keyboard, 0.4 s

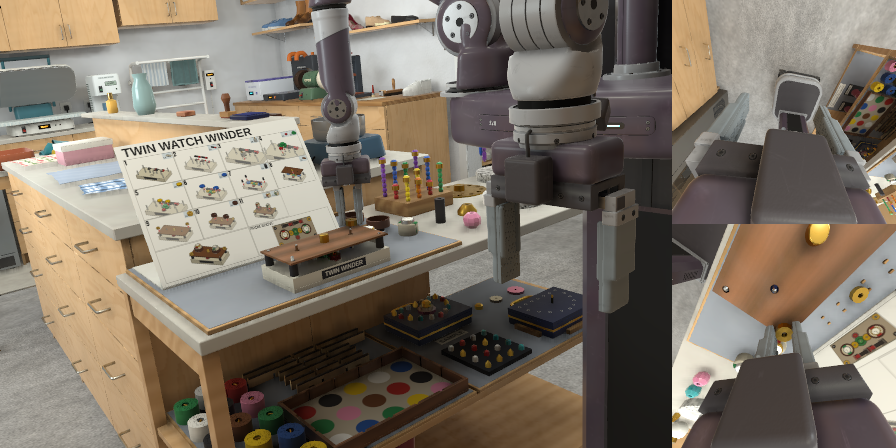R -3 317 1201, 0 100 0, -100 0 8, 24. L 171 205 498, 0 100 0, -60 0 80, 94. Base. Camera 401, -3 26 96, 99 10 0

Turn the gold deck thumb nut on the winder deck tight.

R> e47 x2
